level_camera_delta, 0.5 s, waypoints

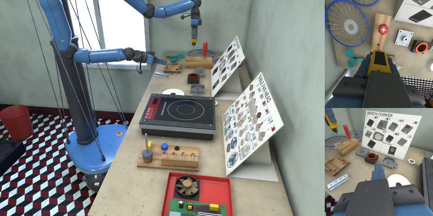R -1 553 1392, 89 36 27, 36 -20 -91, 0. L 216 505 1761, 0 100 -1, -17 -1 -98, 46. Base. Camera 742, -1 53 85, 100 3 0

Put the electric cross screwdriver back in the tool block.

R500500500 L500547502500500499488 B500500500
